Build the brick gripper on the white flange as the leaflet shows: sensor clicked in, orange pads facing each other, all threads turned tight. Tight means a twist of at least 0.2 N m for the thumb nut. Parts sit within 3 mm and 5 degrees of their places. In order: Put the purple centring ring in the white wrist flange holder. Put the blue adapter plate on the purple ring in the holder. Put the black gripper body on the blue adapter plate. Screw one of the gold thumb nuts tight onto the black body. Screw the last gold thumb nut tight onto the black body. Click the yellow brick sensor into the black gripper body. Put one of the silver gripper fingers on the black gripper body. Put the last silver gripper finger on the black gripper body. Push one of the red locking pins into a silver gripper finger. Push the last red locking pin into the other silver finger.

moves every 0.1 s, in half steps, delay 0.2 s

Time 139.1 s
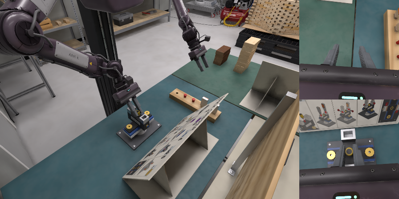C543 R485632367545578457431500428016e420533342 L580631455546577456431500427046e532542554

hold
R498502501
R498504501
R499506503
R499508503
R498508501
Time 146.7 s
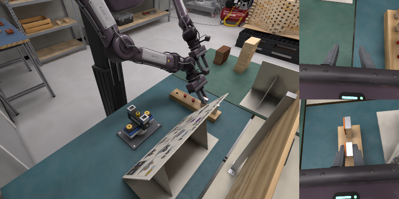C543 R569644398547575454431499428016e469566390 L580631455546577455431499427046e532542554

R488422495500472500500 L494498494499500498494
R477420488500464500500 L491498468
R462424483500462500500 L486498439499500498500
R449434476500462500500e411492443 L485496414498500497500
R439444470500462500500e400490451 L481498403498500497500
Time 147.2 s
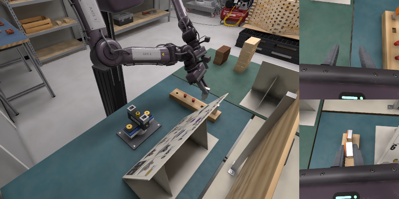C543 R566625397557575466448500415016e460564375 L579631450547576455431499428046e532544553

R431454468500462500500 L480498398498500497500
R428462468500462500500 L481498395498500497500
R425470467500462500500 L482500397498500497500
R422474464502460499500 L482502397496500498500
R419480464502460499500 L485504398495500496500
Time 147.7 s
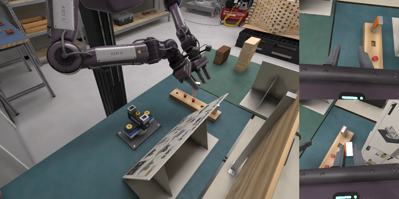C543 R547610388566575490485499401016e429556357 L574631420549574453431500428040e531561530

R417484465501462502500 L489508400
R417488465501462502500 L500516417498500497500e491520413
R417492465501462502500 L508520438496500498500
R418494466500462500500 L505514469
R417496467500460500500
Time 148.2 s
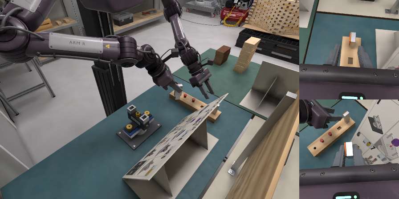C543 R527606378565575512519500402016e412538347 L573634396551571452431500428040e531567510

R418498466500460500500 L500500507
R417504465500462500500
R417512465500462500500
R423520466501464502500
R438534476501466502500
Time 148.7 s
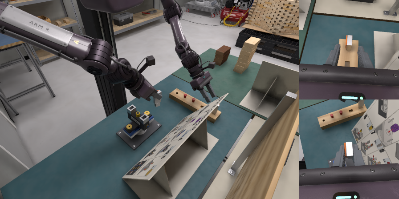C543 R502607367555575537556500417016e401511342 L573635394551571451431500428040e530567505

R457540486500472500500
R479526496500484500500
R494508501
hold
hold
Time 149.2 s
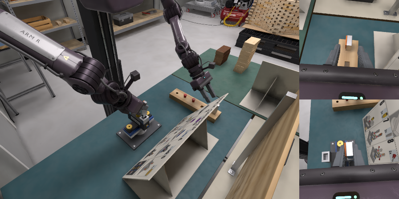C543 R492614362546575548572501430016e402514342 L574635393551571451431500428040e530567505

hold
R498498501
R498502501
R499508503
R499510503
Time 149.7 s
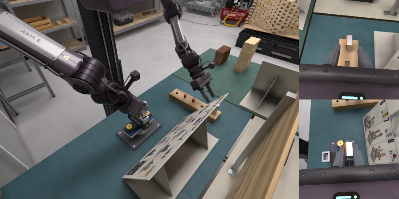C543 R492615362546575548572500430016e402514342 L573635394551571451431500428040e530567505

R499508503
R499508503
R499506503
R499504503
hold
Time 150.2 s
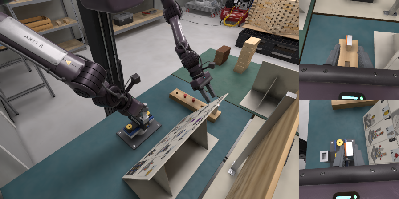C543 R492617362546575548572501430016e402516342 L574635394551571451431500428040e530567505

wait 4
R499496505
hold
hold
hold
R499510503
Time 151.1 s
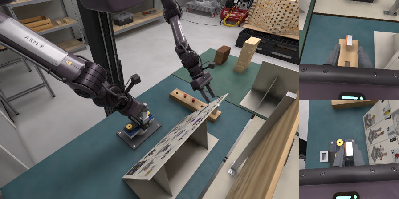C543 R492618363546575548572500430016e402517342 L574635394551571451431500428040e530567505

R499522503
R499520503
R499510503
R499504503
hold
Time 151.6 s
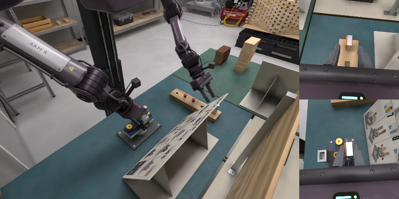C543 R492622363546575548572501430016e403520343 L574635394551571451431500428040e530567505

hold
R499500503500500500518 L509512492
L519526485
L523530480
L523528480
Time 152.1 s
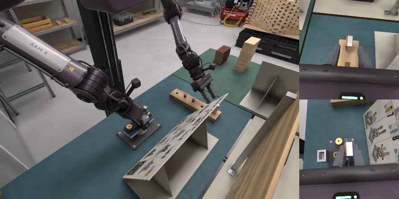C543 R492622363546575548572500430016e403520343 L575638392551571451431500428040e530567504

L517522486
L511514491
L503506498
hold
L499498503
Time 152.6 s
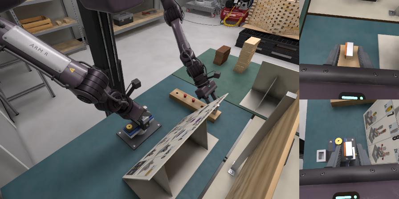C543 R492622363546575548572500430034e403520343 L580644388551571451431500428040e530567494

L499498503500500500460
R499498503
hold
hold
hold
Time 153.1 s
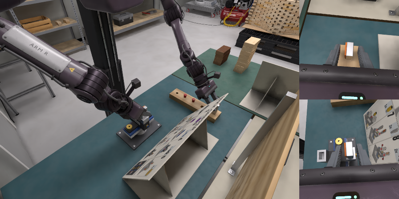C543 R492622363546575548572500430034e403520343 L580644388551571451431500428027e530567494

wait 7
L502498503
hold
hold
hold
R499470503 L499478503
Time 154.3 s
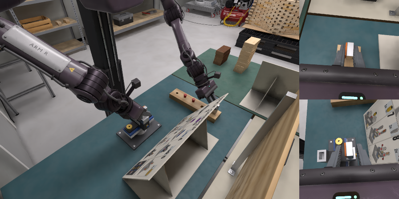C543 R492622363546575548572500430034e403520343 L580644388551571451431500428017e530567494

R499442503500500500511 L498456501500502500500
R499432503500506500500 L492436502500512500500
R500434500501516497500 L484424500500522500500
R502438492501526497500 L467420496500530500500e518490538
R505442481501532497500 L451422491500536500500e512492532
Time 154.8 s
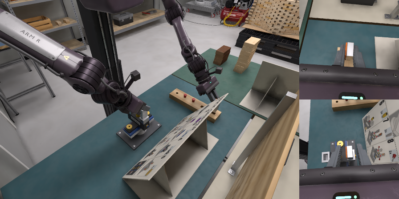C543 R492610362548574546569500428044e400507342 L579634387548571448427500432017e534565501

R506452466500536496500 L434434490500536500500
R507460457501536495500 L424444488498536501500
R507470448502536496500 L414454487498536501500
R506476443501536497500 L411462486500536500500
R507482440500538496500 L407468487500536500500
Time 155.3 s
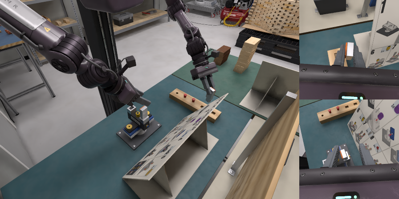C543 R494598355561573531546499411045e398492343 L565617385531571436410500456017e536564508

R507486440500538496500 L406472489500536500500
R504490440500536496500 L404478490500536500500e496504489
R504492440501536497500 L403480489500536500500
R506492439501536497500 L402484490499536503500
R505492437500536496500 L404486490499536503500
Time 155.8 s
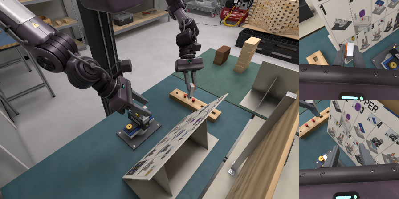C543 R496594336571570506509500400045e397487344 L537608380506571430400501492017e536564508

R504494442500536496500 L404488490500536500500
R503494450499532498500 L403490491500536500500
R499496470499518498500 L401496492500536500500e489504460
R499498494499506498500 L401498492500536500500e487506457
L404500493500536500500e487502454
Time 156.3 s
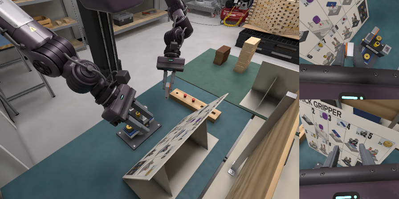C543 R497592321571568485479500402045e397489344 L513606377484571431403500523017e536564501

L405504495500536500500
L406512494500536500500
R499498503 L412520495498534501500
L432530498498530501500
L454538501500524500500
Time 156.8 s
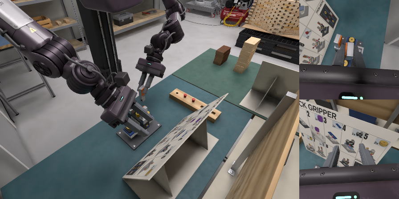C543 R497592320571568483476500403045e397489344 L484608374460571442418500558017e531564487

L479524503500514500500
hold
L500498504
hold
L499500503
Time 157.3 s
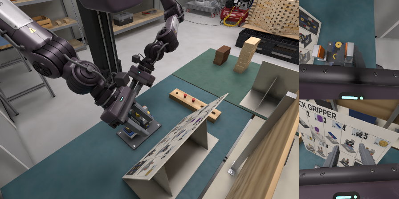C543 R497592320571568483476500403045e397489344 L475614374451571449428500569017e530564482

L499506503
L499510505
L499510505
L500508504
L499506503
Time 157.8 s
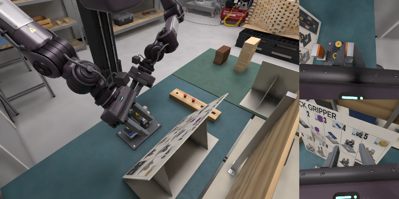C543 R497592320571568483476500403045e397489344 L475616374451571449428500569017e530564483

L499506503
hold
hold
hold
L499510503
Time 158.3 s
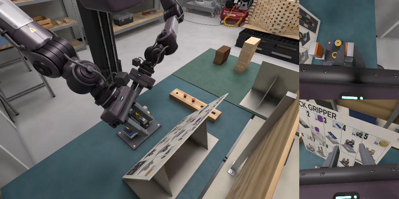C543 R497592320571568483476500403045e397489344 L475618374451571449427500569016e529564483

L499522503e490506494
L499520503e491506496
L499510503e494502494
hold
hold
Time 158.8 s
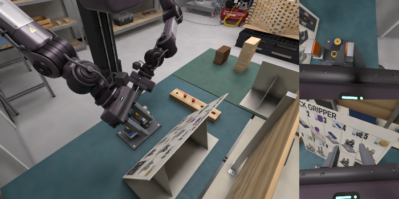C543 R497592320571568483476500403045e397489344 L475622374451571449428500569016e528565483

hold
L499500503500500500518
hold
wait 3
L499498503
L504484507
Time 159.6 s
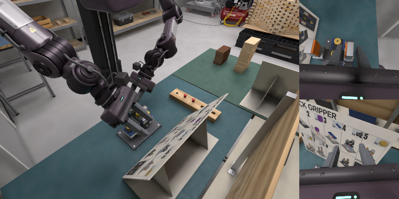C543 R497592320571568483476500403045e397489344 L475622374451571449428500569034e528565483

L511460515
R506502518500500500493 L519440521500498500511
R519510545 L521432525500494500500
R530518568 L532432532500484500500
R537524585 L553440543500472500500e516502564
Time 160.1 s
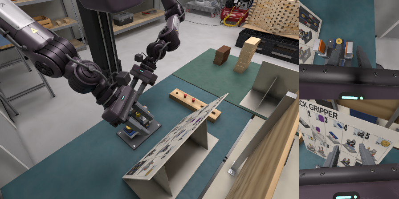C543 R499594324571568483476500403045e397491344 L479611377452571448426500567034e532564487

R540528593 L569458555498466501500e512504585
R540530593 L580478562498464501500e511498595
R541532592 L585496564500464500500e507492600
R541534592 L585510564499464498500
R539536588 L585518564497462499500
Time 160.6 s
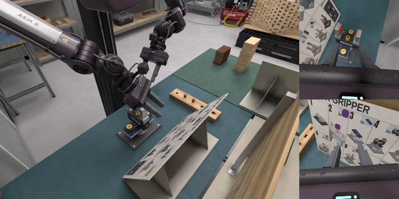C543 R510602348571568483476500403038e400510342 L498601392471570435409500541045e536563511

R539536588 L585522564498462501500
R540538590 L586524566500464500500
R540540590 L585526564499464498500
R541540587 L587530563497462499500
R540540585 L586530566497462499500
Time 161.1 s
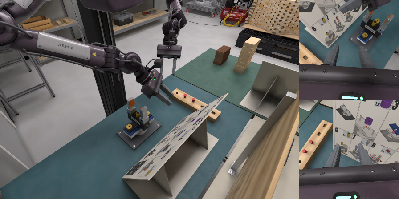C543 R522613372571568483476500403038e408537348 L522607409495570429400500507045e535555536

R542542584 L585530567500462500500
R544544583 L585532564500462500500
R544546581 L583534563499462498500
R545548578 L584532565499464498500
R545552573 L584532565499464498500
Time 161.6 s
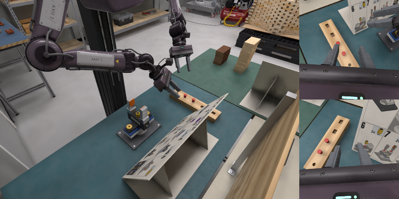C543 R534625395571568483476500403038e421559363 L546616427521569431404500471045e532547550

R549556569 L584534565499462498500
R552558553 L582534566500462500500
R551556533 L581534564500462500500e486502508
R538542517 L573530559499464498500e486508504
R515518505 L561526550499470498500e491508501
